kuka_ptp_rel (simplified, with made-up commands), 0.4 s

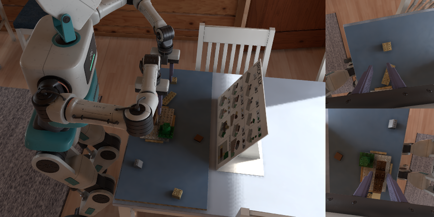R joints 95 18 -95 108 -87 85 6, 374 -18 133, 0 1 -100, -99 12 0, 45. L joints 92 54 -101 113 -92 81 -38, 419 235 85, 0 0 -100, 99 -12 0, 45. Torso joints 305. Base. Camera 438 -1028 1224, -1 68 -73, 100 3 1

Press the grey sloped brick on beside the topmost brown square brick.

R: PTP_REL {A1 2.17, A2 0.13, A3 1.95, A4 -0.07, A5 2.94, A6 2.57, A7 -1.67}
